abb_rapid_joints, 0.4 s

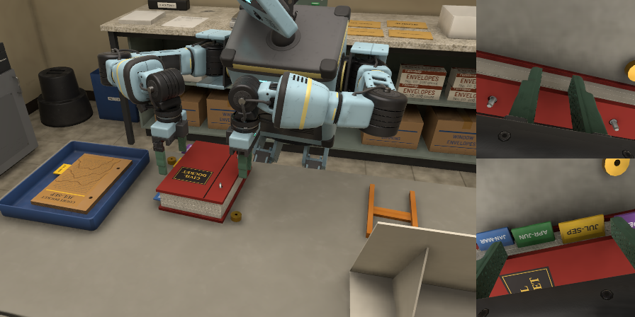R joints 129 42 -86 106 97 -98 -28, 502 -194 76, 0 -1 -100, -100 -5 0, 109. L joints 129 14 -85 94 97 -96 -6, 485 4 75, 0 0 -100, 100 5 0, 29. Torso joints 318. Base. Camera 1272 280 632, -79 -30 -53, -35 94 -1
T_ROB_R: MoveAbsJ [129.2,42.1,-85.5,105.7,96.9,-97.7,-28.4], vmax, fine, tool0;
T_ROB_R: g_MoveTo 109.3;
T_ROB_L: MoveAbsJ [129.0,13.6,-85.3,93.8,96.6,-95.6,-6.4], vmax, fine, tool0;
T_ROB_L: g_MoveTo 29.2;
Set_torso [318.4];
Set_base [0.0,0.0,0.0];

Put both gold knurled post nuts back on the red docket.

T_ROB_R: MoveAbsJ [131.3,46.4,-83.1,110.7,100.0,-100.5,-27.1], vmax, fine, tool0;
T_ROB_R: g_MoveTo 52.8;
T_ROB_L: MoveAbsJ [130.8,12.0,-83.7,84.4,97.1,-98.4,-13.9], vmax, fine, tool0;
T_ROB_L: g_MoveTo 48.2;
Set_base [0.0,0.1,0.0];
